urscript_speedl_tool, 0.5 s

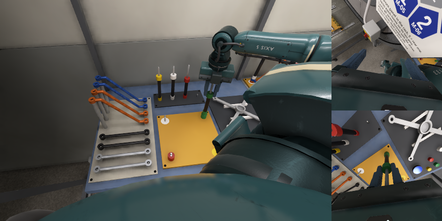R 175 407 460, 0 100 0, 98 0 -22, 25. L -292 36 -236, -35 84 41, 68 -8 73, 110. Base. Head -42 48. Camera 561, 0 74 67, 100 0 0

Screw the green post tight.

speedl(in_tool([0.000, 0.001, 0.000, 0.01, 0.00, 1.92]), a=5) # right
rq_move(255) # right
speedl(in_tool([0.000, 0.000, 0.000, 0.00, 0.00, 0.00]), a=5) # left
rq_move(0) # left
set_base([0.000, 0.000, 0.000])
set_head([0.00, 0.00])
